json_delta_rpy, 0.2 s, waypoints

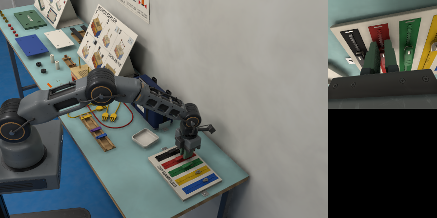R 659 -16 33, 1 0 -100, 42 -91 1, 12. Base. Camera 353 -998 1042, 16 77 -61, 98 -17 5

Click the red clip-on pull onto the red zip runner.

{"arm": {"position": {"x": 0.0, "y": 0.1, "z": -0.1}, "rotation": {"roll": 0.1, "pitch": 0.0, "yaw": 0.0}, "grip": 0.25}}
